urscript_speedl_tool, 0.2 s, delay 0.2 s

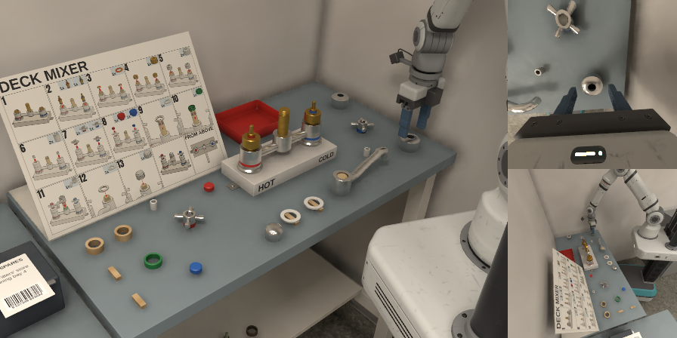R 402 670 1173, 0 100 -1, 76 1 64, 60. Camera 725, 2 57 82, 100 -4 0

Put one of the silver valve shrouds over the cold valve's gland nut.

speedl(in_tool([0.000, 0.000, 0.073, 0.00, 0.00, 0.00]), a=5)
rq_move(116)
